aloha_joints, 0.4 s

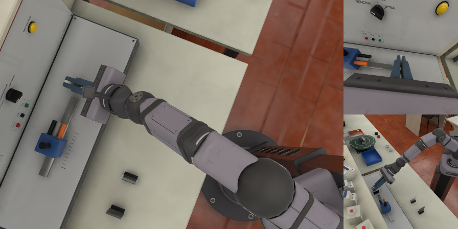R joints 58 44 87 110 11 -119, 468 -567 100, 56 -57 -60, -71 -70 0, 5. Torso joints 795. Camera 286 -324 970, -3 -7 -100, -92 40 0
[1.018, 0.774, 1.520, 1.925, 0.193, -2.072, 0.04, 0.795]

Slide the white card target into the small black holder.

[1.018, 0.773, 1.515, 1.898, 0.191, -2.044, 0.22, 0.795]
